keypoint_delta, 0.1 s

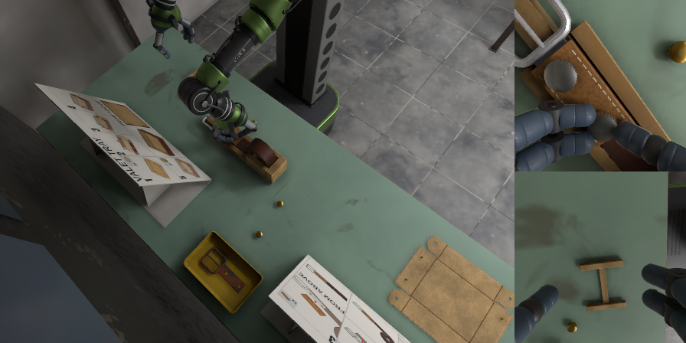R -297 775 755, 1 100 2, 69 -2 73, 69, tips 0 -43 145, 12 42 146, -12 42 146. L -122 869 475, -3 100 0, 99 3 11, 13, tips 0 19 129, 12 -12 131, -12 -11 131. Base. Camera 903, -6 92 38, 100 6 0

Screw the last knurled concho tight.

R500500500497500497503500504t500500500i500500500m500500500 L499499501500499493509500507i500500500 B500500500
